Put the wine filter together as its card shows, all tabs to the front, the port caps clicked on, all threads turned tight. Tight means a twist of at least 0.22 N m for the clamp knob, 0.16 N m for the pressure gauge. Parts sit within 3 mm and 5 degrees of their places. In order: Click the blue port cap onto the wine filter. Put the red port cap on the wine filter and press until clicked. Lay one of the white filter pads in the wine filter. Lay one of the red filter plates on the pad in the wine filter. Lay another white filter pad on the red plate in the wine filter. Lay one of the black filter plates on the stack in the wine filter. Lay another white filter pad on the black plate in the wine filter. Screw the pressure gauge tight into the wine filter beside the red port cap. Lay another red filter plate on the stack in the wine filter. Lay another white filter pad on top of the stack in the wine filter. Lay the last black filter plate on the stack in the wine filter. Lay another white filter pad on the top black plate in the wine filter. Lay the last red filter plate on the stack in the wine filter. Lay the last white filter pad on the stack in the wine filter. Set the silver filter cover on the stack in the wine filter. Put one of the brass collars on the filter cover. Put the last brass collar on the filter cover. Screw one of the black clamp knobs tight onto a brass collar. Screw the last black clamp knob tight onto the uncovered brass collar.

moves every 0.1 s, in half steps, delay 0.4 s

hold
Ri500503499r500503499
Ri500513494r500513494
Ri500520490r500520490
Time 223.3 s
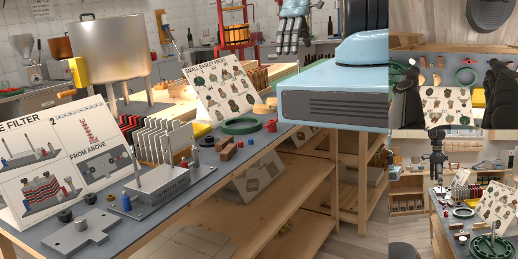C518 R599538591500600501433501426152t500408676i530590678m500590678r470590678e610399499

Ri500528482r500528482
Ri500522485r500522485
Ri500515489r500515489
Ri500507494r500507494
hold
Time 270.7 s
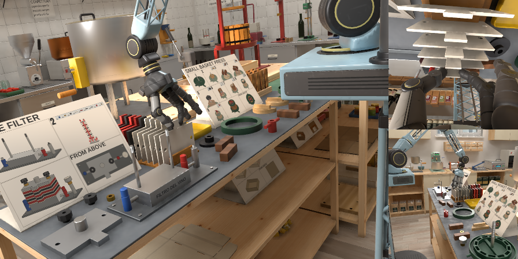C518 R475580541527594478565500576025t500474675i530599675m500523678r470600675e513423513

R479376484500502510500
R458392464502504523500
R432428440503506537500
R415460425505510550500
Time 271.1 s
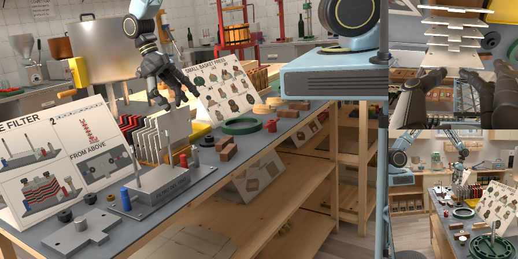C518 R474562541526594478565500576025t500474675i530599675m500523678r470600675e522413509

R407480413506514554500
R405486411506516554500
R408488405506518554500
R414490406506518554500
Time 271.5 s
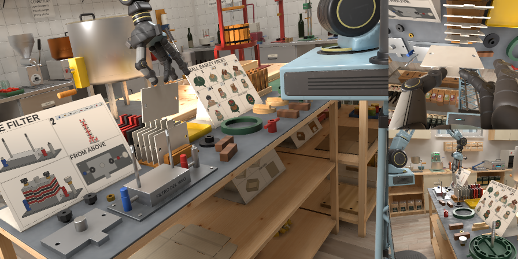C518 R468541536515597479566506575025t500474675i530599675m500523678r470600675e538401504

R435492414508518546500
R458496429507518536500
R469498437507518530500
R475500438507518528500
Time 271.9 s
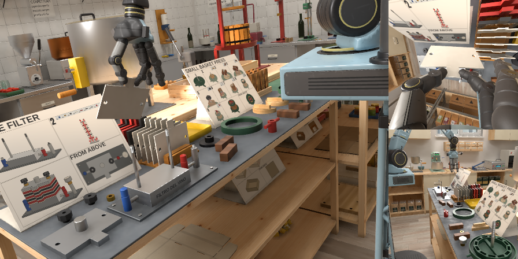C518 R448537519478596484567527569025t500474675i530599675m500523678r470600675e547395498

R491502431509520528500
R508502424513524529500e502498488
R517500420515526529500e495502462
R534504415518524526500e491504451
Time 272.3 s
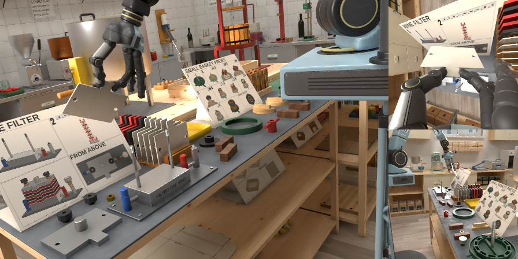C518 R434535501447585494564544562025t500474675i530599675m500523678r470600675e551394495

R558510421523524521500e490508447
R580510430525524517500e490508437
R602510436530520514500
R617518441535516509500
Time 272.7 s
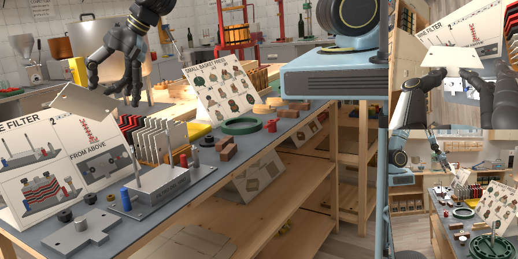C518 R434534487432573510564552556025t500474675i530599675m500523678r470600675e552393492

R621534450540512505500
R616548455542508502500
R597562463543504498500
R577572472542500496500
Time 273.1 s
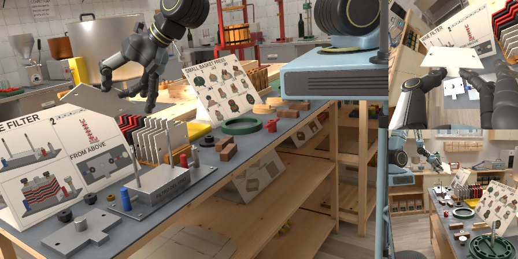C518 R449536472427560532566551555025t500474675i530599675m500523678r470600675e550394480

R565578480538498493500
R558580483536498493500
R554578484534496494500
R550574485534496494500e455602396
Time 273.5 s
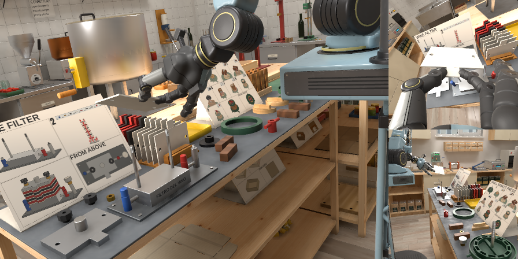C518 R472544463428547551568535564025t500474675i530599675m500523678r470600675e541402463

R547572487532496494500
R535560486523498494500
R519544487
R508524491502500498500
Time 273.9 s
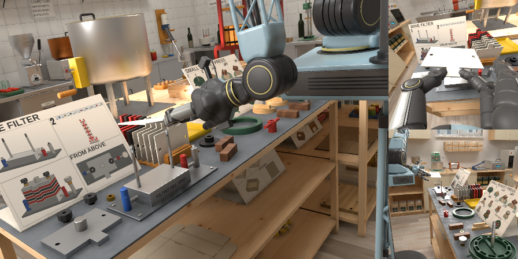C518 R484559459429536560568515572025t500474675i530599675m500523678r470600675e527421442

hold
R500500500500500500500
hold
hold
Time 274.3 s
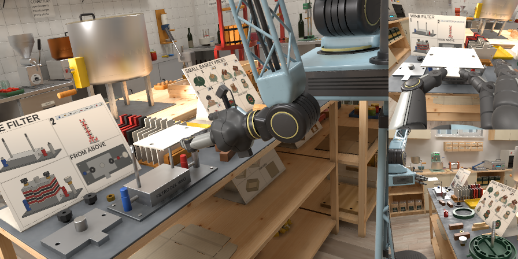C518 R491570457428528564567500575025t500474675i530599675m500523678r470600675e521438426

hold
hold
hold
hold
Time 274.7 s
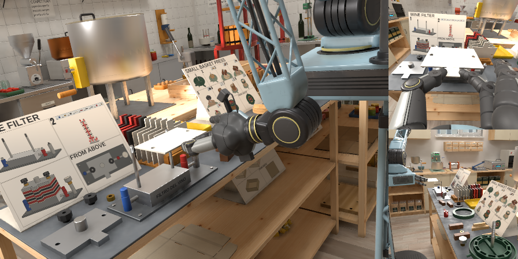C518 R492572456429528564567500575025t500474675i530599675m500523678r470600675e521440425

R490492510
R475486524
R458482539
R448484547498500498500
R446490549
R451494544
R463500532
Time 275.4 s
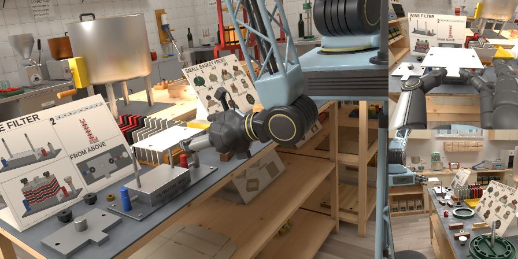C518 R489571458429528564567500574025t500474675i530599675m500523678r470600675e521438428

R476500522
R490500510
R497498506
hold
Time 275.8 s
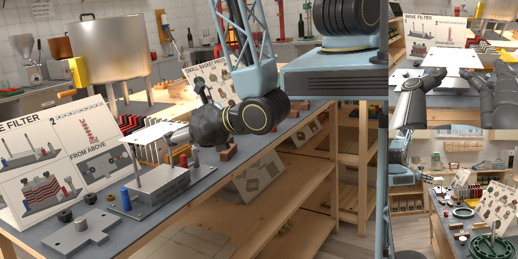C518 R480569467429529564567500574025t500474675i530599675m500523678r470600675e518434437

hold
hold
R500510500
R500522498502500502500
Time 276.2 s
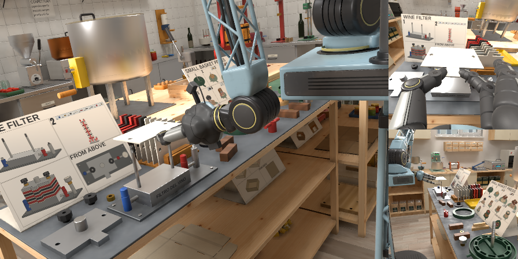C518 R475569471429529564567500574025t500474675i530599675m500523678r470600675e516434439

R500528500
R500526500
R500524500
R500528500
R500528500
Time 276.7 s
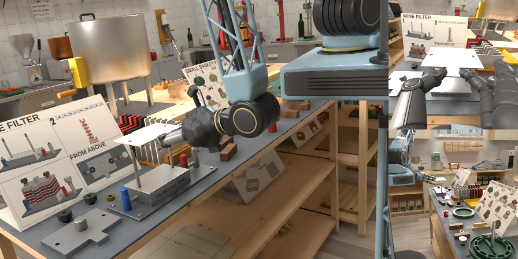C518 R475572470429528564567500574025t500474675i530599675m500523678r470600675e515436438

R502524500
R502512500
hold
hold
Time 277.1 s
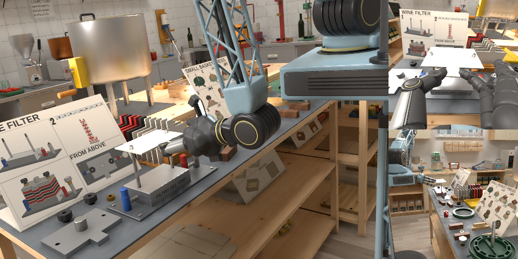C518 R475576470429528564567500574025t500474675i530599675m500523678r470600675e512442435

hold
hold
hold
hold
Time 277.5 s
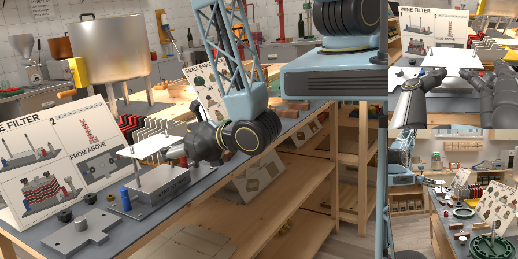C518 R475580470429528564567500574025t500474675i530599675m500523678r470600675e510446434

R500520500
R500542500
R500568500
R500580500
R502578502
R500566500
R502548500
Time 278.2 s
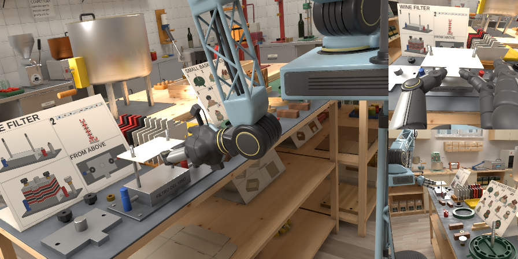C518 R475582470429528564567500574025t500474675i530599675m500523678r470600675e508450433

R502530500
R502514500
hold
R500500500
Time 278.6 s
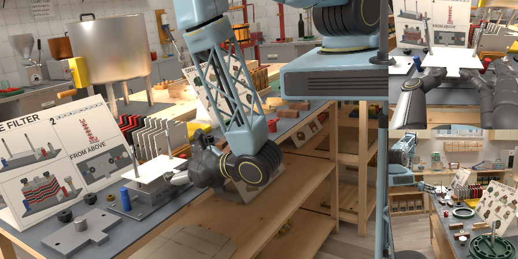C518 R475599470429528564567500574025t500474675i530599675m500523678r470600675e503466429

hold
Rt500516495m500475490
Rt500505498m500491497
R502500500t500499500m500500501
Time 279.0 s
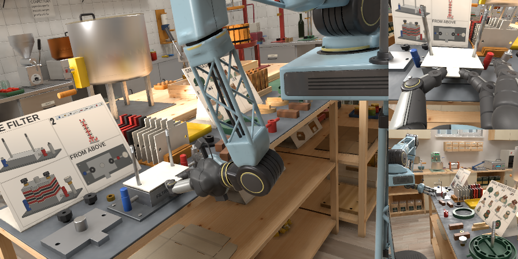C518 R475603470429528564567500574025t500474675i530599675m500523678r470600675e502470428

R502500498m500501500
hold
R502500498t500499500m500500499
R504496499t500497500m500502500
R507480495t500492500i500509495m500508499r500508495e511478494
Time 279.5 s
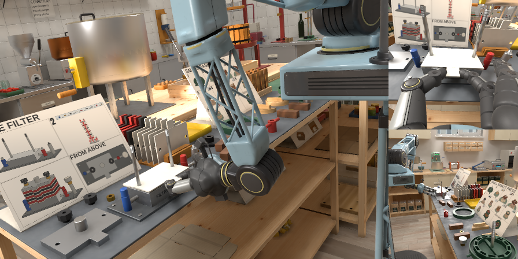C518 R475603470429528564567500574028t500473675i530599675m500524678r470600675e502470428

R509458494t500488500i500514491m500512500r500514491
R504434501498502502500t500488500i500518488m500512500r500515490
R493416513493504505500t500492500i500516488r500515489
R481398527490506508500i500512490r500512490
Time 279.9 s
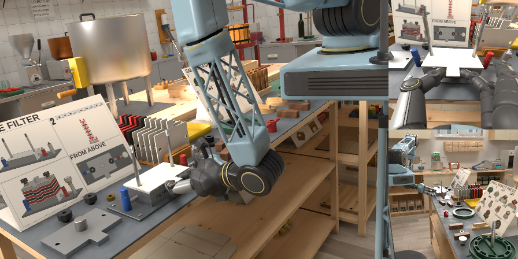C518 R476603470429528564567500574031t500471675i530599675m500526678r470600675e502470427

R473390534488506512500i500508493r500509493
R467392543486508512500r500506495
R462398548484510509500i500503498
R451416566477512504500
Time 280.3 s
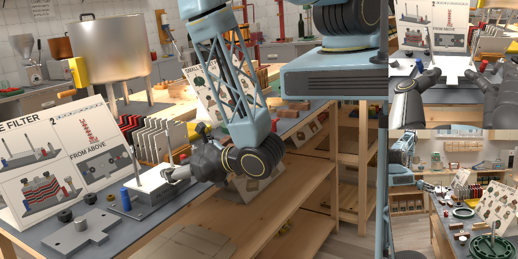C518 R476591470429529564568502574055t500460675i530616664m500538678r470615665e506457430

R437440586469514500500
R434464601462512495500
R436478600459510490500e546422623
R446484594459506488500
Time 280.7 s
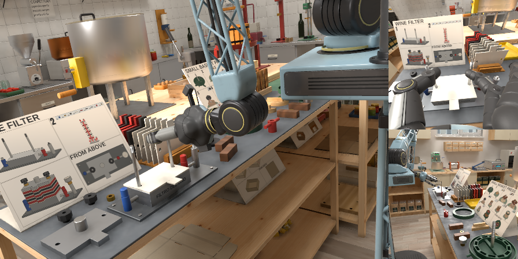C518 R470569478430530565571514569057t500458675i530624657m500539678r470624657e513433445

R453488589460502484500
R459492590460498484500
R462494591461496482500
R469496588461492480500
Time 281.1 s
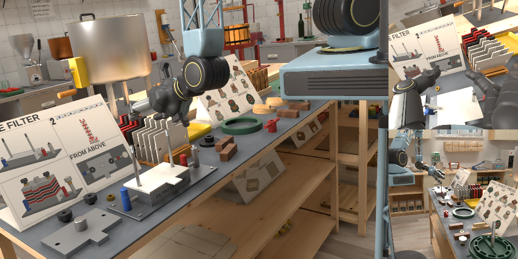C518 R459561495436545563576527559057t500458675i530625657m500539678r470624657e521415470

R471498586459490478500
R477498579465488479500
R483500560475488483500
R488502542480490486500
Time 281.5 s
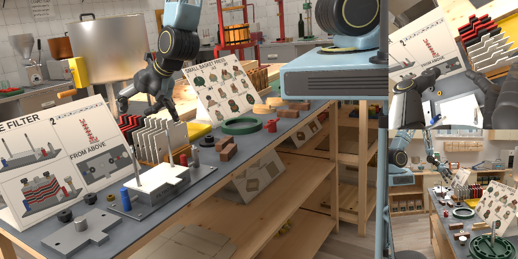C518 R450560513443566549581534549057t500458675i530625657m500539678r470625657e531405491

R489504537482490486500
R491502539484490487500
R491502539486490487500
R491500539486490487500e471520490
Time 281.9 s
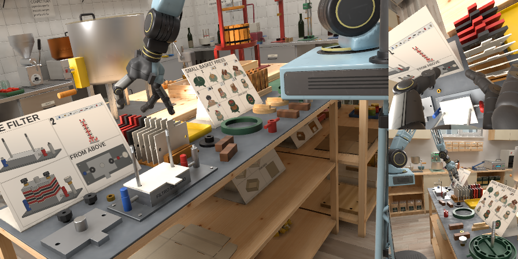C518 R445560530451583527582534545057t500458675i530625657m500539678r470625657e536402503

R488504551481486480500e464528518
R487508567479480472500e454540548
R487510577476474465500e445552573
R487512579476472463500e440564582
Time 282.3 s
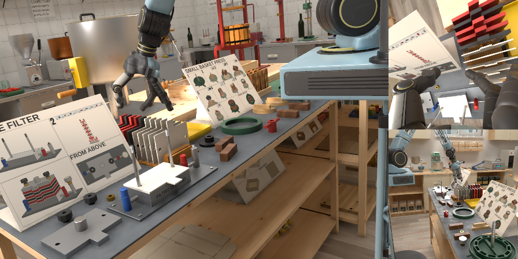C518 R442560538459590512582532547057t500458675i530625657m500539678r470625657e532404498

R488514575479470459500e437576586
R489520569484468458500e438588592
R489522567486470457500e440598592
R490528563489472459500e440608582
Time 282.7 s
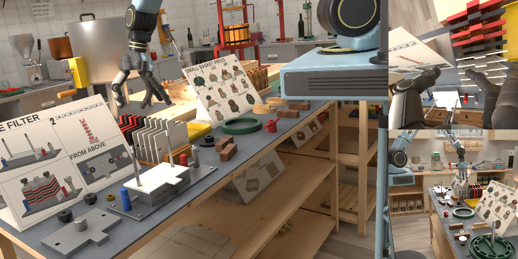C518 R440562550475597494581524554057t500458675i530625657m500539678r470625657e523412506

R488534555491476464500e446608571
R488536532494484478500e462582550
R491530517498492491500
R495516503
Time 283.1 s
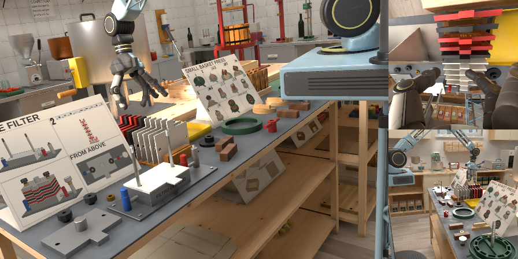C518 R439565564507598480572509568057t500458675i530625657m500539678r470625657e510429524

R498504500500500500500
hold
R500500498
hold
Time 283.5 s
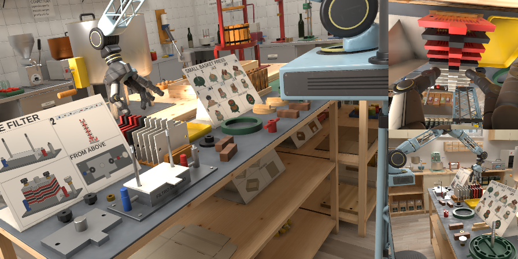C518 R437572573527594478564500577057t500458675i530625657m500539678r470625657e502446534

hold
hold
hold
R502518502t500503500m500497500
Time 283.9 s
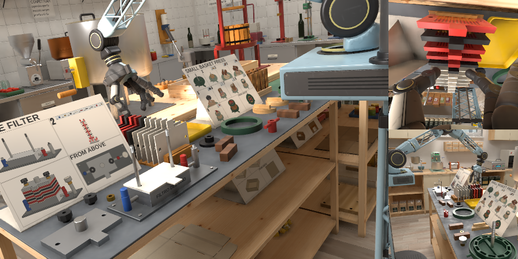C518 R437572573527594478564500577057t500458675i530625657m500539678r470625657e502447534

R503538505t500506500m500493500
R503546507t500509500m500490500
R501538504500500502500t500511500m500489500
R500520500t500511500m500488500
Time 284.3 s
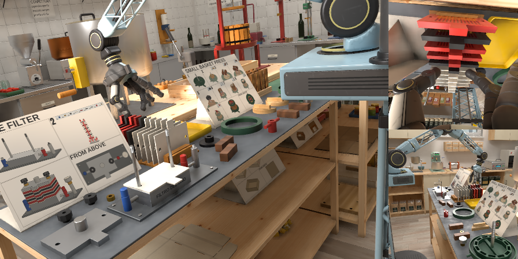C518 R437573572527594478564500577057t500458675i530625657m500539678r470625657e502447534

Rt500511500m500489500
Rt500510500m500495500
Rt500502499m500495498r500499501
Rt500509496i500497503m500482492r500494505
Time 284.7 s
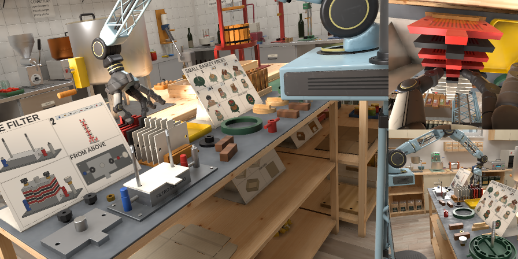C518 R437581573526594478564500577038t500467675i530625657m500528678r470625657e500451536

Rt500516493i500493506m500469486r500493506
Rt500519492i500491508m500468485r500492506
Rt500520493i500492506m500468486r500492506
Ri500492506r500492506
Ri500493505r500492505
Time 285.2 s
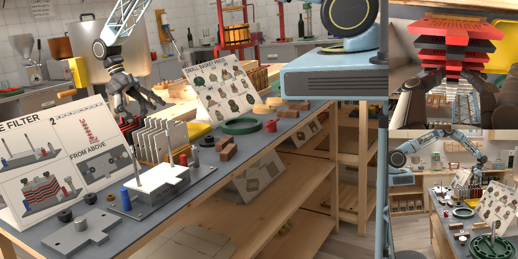C518 R437581573526594478564500577028t500473676i530624657m500524678r470623658e500451536

Ri500497502r500492505
Rr500492505
Rr500492505
Rr500492505
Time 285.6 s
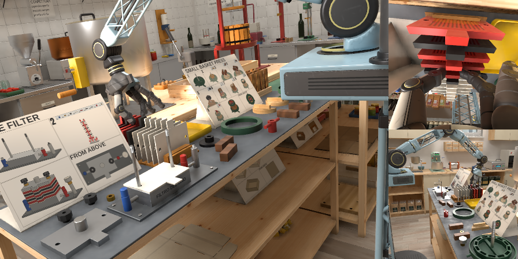C518 R437581573526594478564500577026t500473675i530614666m500522677r470615665e500451536

Rr500492504
hold
hold
Rr500497501
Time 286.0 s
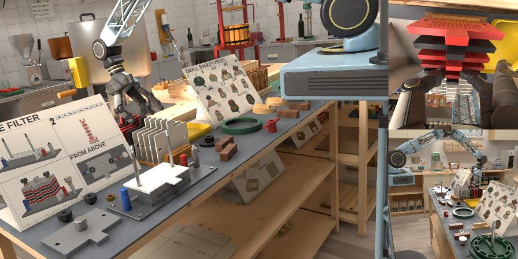C518 R437581573526594478564500577025t500473675i530605672m500522677r470604672e500451536

hold
R500496500
hold
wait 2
R502478500
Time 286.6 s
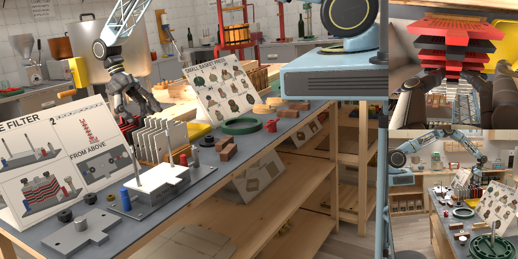C518 R437581573526594478564500577025t500473675i530605672m500522677r470595676e500451536

R502452500
R500420500
R500398498
R500378500
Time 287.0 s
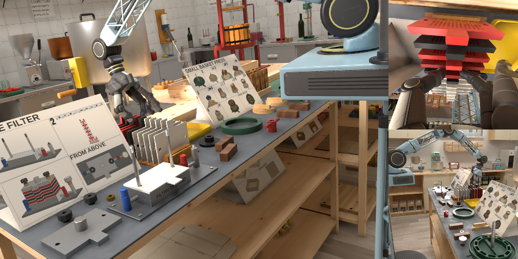C518 R437581573526594478564500577025t500473675i530605672m500522677r470594676e500451536

R503368496
R503372474500498502500
R505390444497496506500
R508424406495496513500
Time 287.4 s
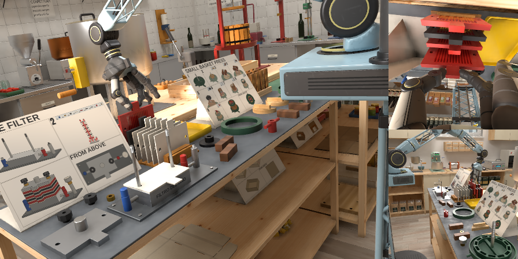C518 R437564573526594478564500577025t500473675i530605672m500522677r470594676e504443534

R512454384496498522500
R517476377496502530500
R522482382496506534500e588410443
R527486389497510538500
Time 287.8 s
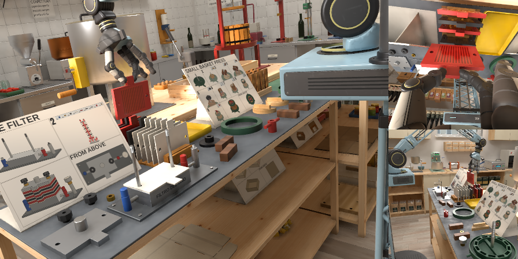C518 R438542568524595478564502577025t500473675i530605672m500522677r470594676e512429528

R528490395498514540500
R532492398502516541500
R535494401506518542500
R539498402508520542500
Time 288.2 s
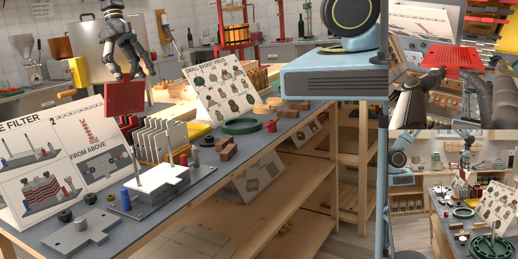C518 R441535541502597475562518576026t500473675i530605672m500522677r470594676e527411516

R542500408511520539500
R541502422514518533500
R537504434515516527500
R536506440516514523500
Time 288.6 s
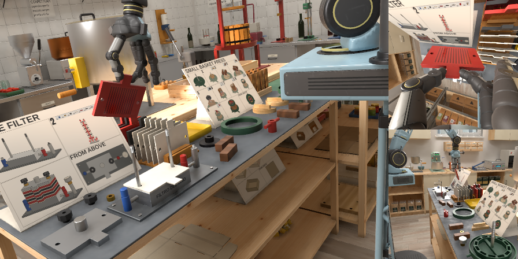C518 R445534522475594478563533571025t500473675i530605672m500522677r470594676e548396507

R535506444518514522500
R535506444521512518500
R536508442525510517500
R536512440530508516500
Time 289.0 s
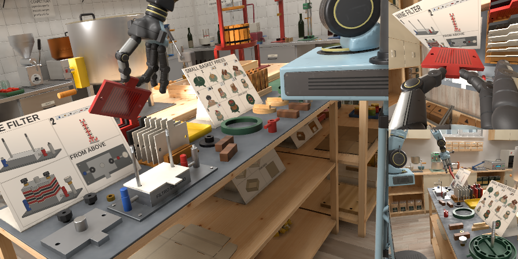C518 R453535504449586494562542566025t500473675i530605672m500522677r470594676e564389500

R537512442530510516500
R537518444532510514500
R537530446539506509500
R535540446544504506500
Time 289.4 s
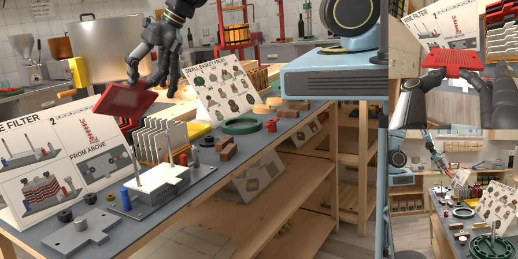C518 R460536494440579509563540567025t500473675i530605672m500522677r470594676e569387497

R534544449546504505500
R531544455544504504500
R528546460542504502500
R521544465535502500500
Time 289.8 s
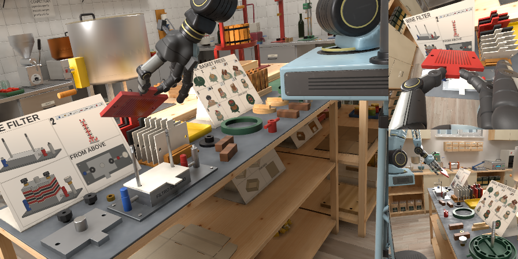C518 R468541482434568533563527573025t500473675i530605672m500522677r470594676e561390489

R511540474522500500500
R503526486510500502500e461536458
R498512498t500521492i500503498m500469487e484518477
R500502500e497506493
